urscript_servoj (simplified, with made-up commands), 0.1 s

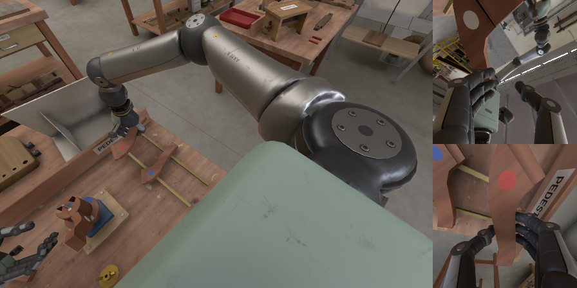R joints 90 20 -110 70 -63 -2 107, 672 -143 906, 20 1 -98, 81 56 18, 28, tips 0 -23 145, 23 23 147, 0 23 147, -23 23 147. L joints 49 65 -89 88 17 80 -65, 448 202 1029, -13 -97 19, 76 2 64, 35, tips 0 28 145, 23 -26 147, 0 -25 146, -23 -26 146. Torso joints 792. Base. Head -46 56. Camera 105 -49 1507, 38 -40 -83, -72 -69 0
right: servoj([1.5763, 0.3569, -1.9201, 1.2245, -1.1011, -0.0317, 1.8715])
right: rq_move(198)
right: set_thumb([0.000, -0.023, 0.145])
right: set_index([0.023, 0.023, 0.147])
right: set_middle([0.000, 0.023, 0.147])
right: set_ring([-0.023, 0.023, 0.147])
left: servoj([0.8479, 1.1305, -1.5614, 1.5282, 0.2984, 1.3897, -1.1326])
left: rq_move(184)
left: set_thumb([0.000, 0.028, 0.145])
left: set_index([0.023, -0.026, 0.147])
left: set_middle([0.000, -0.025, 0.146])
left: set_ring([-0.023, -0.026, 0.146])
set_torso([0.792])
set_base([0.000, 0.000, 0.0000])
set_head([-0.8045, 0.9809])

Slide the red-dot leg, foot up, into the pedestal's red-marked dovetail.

right: servoj([1.6202, 0.4263, -1.9193, 1.3645, -1.0456, -0.1110, 1.7976])
right: rq_move(228)
right: set_thumb([0.000, 0.009, 0.129])
right: set_index([0.023, 0.005, 0.141])
right: set_middle([0.000, 0.004, 0.141])
right: set_ring([-0.023, 0.004, 0.141])
left: servoj([1.1179, 1.1652, -1.7169, 1.6257, 0.1942, 1.2857, -1.2374])
left: set_thumb([0.000, 0.027, 0.145])
left: set_middle([0.000, -0.025, 0.147])
set_base([0.000, 0.000, 0.0003])
